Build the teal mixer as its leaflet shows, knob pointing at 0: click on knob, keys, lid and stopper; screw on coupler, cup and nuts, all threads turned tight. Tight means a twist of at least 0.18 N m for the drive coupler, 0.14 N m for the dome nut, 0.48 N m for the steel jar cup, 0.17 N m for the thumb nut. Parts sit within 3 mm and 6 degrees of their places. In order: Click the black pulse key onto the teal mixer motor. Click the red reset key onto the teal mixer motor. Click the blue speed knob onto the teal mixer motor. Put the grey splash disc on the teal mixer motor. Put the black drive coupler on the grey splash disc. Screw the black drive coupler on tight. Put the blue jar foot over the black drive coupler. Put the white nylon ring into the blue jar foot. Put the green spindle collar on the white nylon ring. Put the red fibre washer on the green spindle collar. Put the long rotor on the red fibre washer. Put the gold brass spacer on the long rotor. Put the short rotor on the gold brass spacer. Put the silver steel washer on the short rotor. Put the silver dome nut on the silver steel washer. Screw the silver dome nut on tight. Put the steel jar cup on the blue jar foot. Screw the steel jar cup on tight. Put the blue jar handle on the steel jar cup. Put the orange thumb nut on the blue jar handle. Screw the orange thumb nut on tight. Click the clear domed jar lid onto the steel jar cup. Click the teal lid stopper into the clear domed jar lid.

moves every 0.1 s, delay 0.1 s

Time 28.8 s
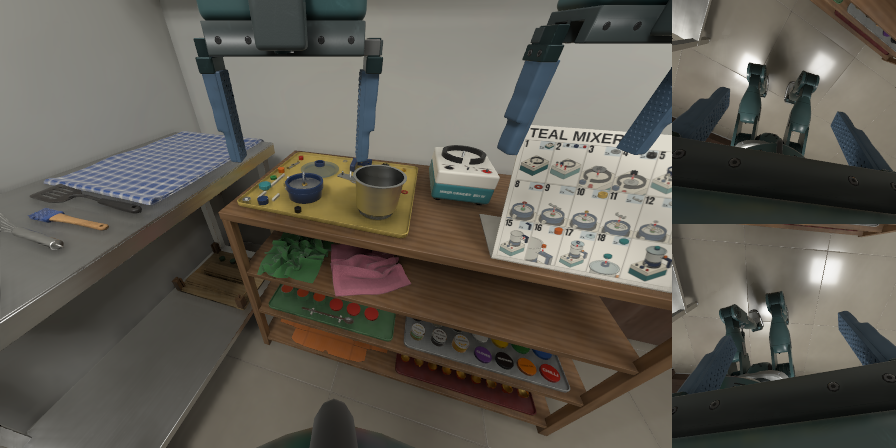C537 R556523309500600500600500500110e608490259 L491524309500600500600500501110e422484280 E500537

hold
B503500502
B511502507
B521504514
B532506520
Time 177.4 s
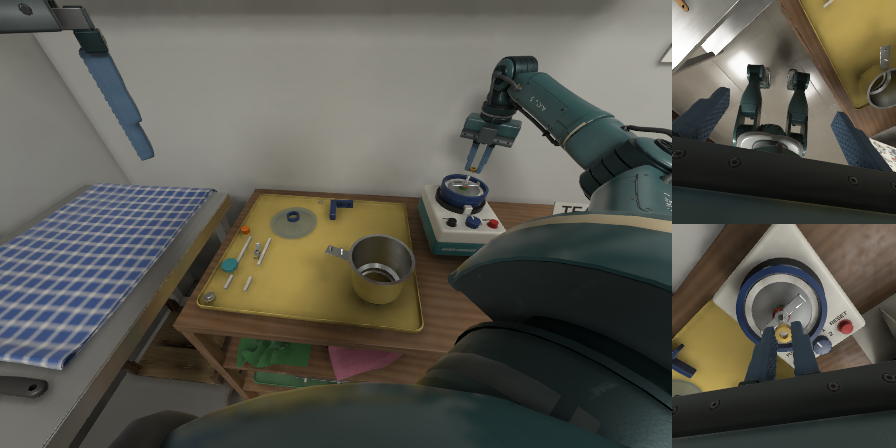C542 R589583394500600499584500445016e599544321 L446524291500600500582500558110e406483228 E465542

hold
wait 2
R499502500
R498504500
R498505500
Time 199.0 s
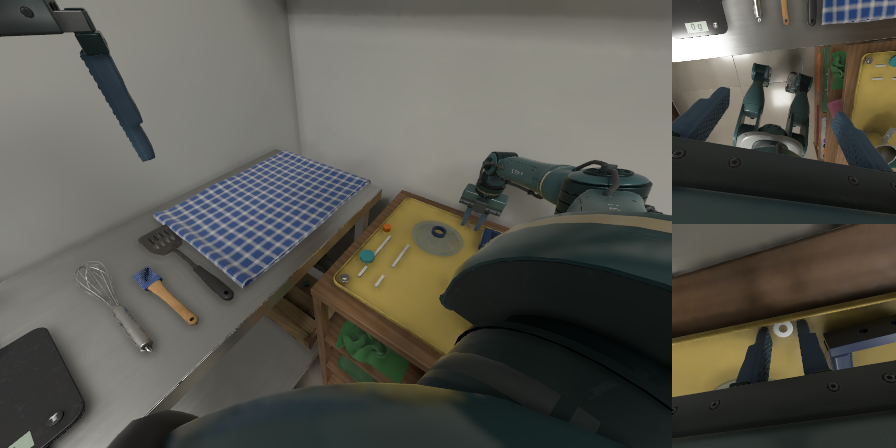C542 R605633393500600500580500440028e595554322 L446525291500600501582500558110e406483229 E465542

R500501500
hold
hold
hold
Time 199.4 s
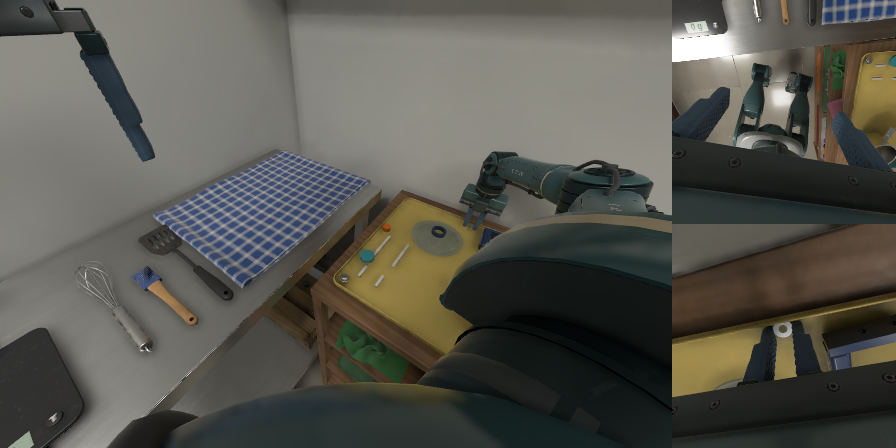C542 R605633393500600500580500440018e595554322 L446525291500600500582500558110e405483228 E465542

hold
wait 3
R500498501
R500489500
R499476500500501500500
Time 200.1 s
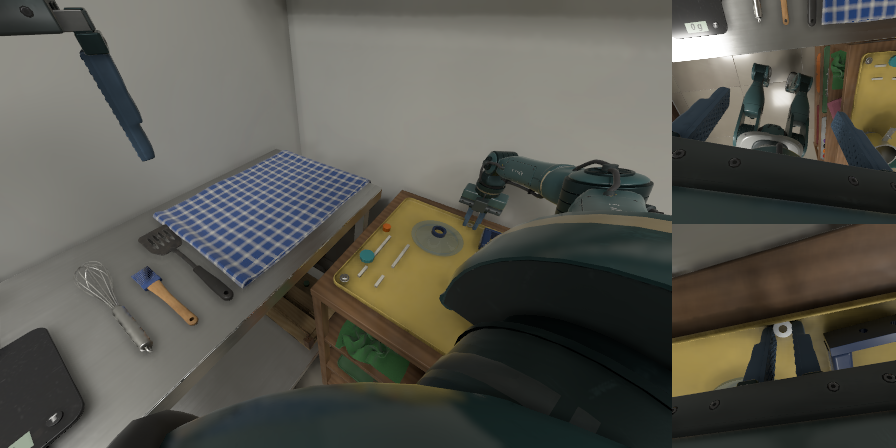C542 R605632393500600500580500441018e596553322 L446525291500600500582500558110e405483228 E465542

R496462498500506500500
R489453496500511500500
R479451493500514500500
R470452489500516500500
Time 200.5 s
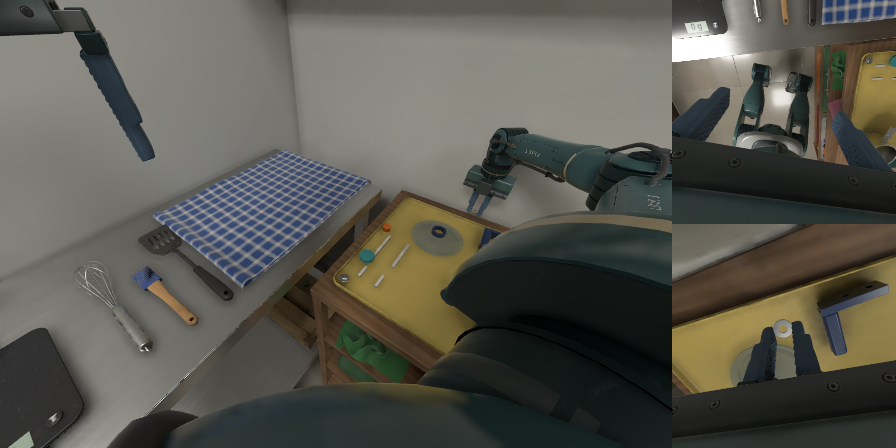C542 R601615392500600500573500431018e600547318 L446525291500600500582500558110e405483228 E465542

R463456487500517500500
R459460485500516500500
R459464485499515501500
R462468487499515501500
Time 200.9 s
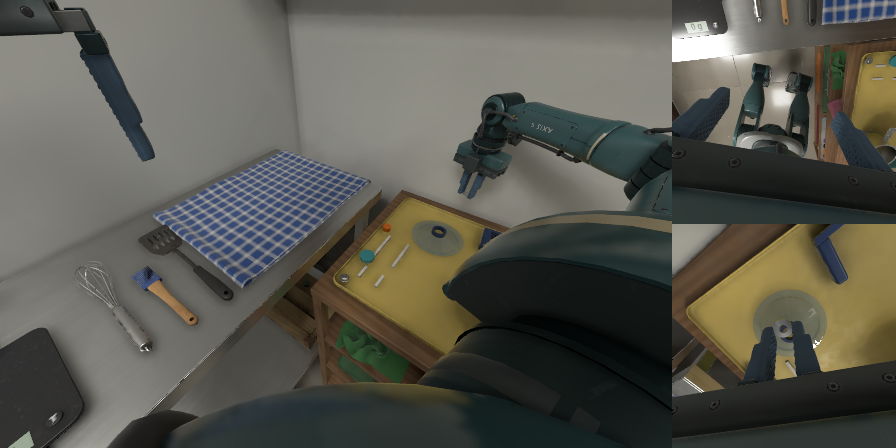C542 R585596386501600501554500416018e605539313 L446525291500600500582500558110e405483228 E465542

R469475490499512500500
R478483492500508500500
R489492496500504501500
R497497499
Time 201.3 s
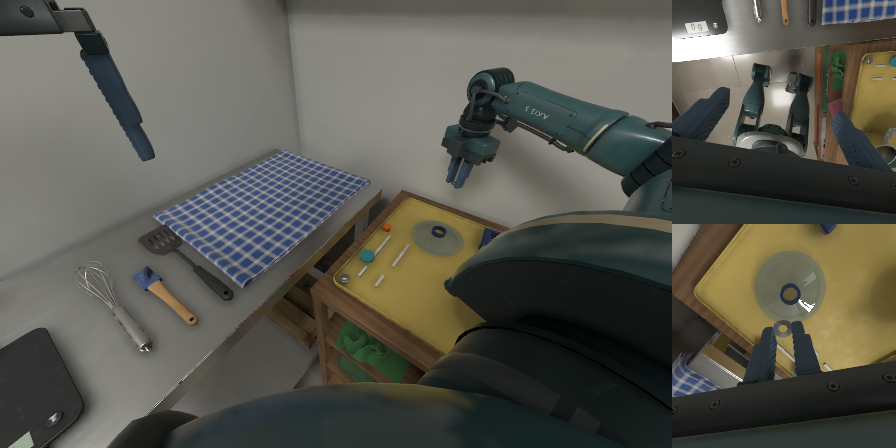C542 R573586382501600500540500408018e605539314 L446525291500600500582500558110e406483228 E465542

hold
hold
B500500499
R500501500 B499499493
B498498483
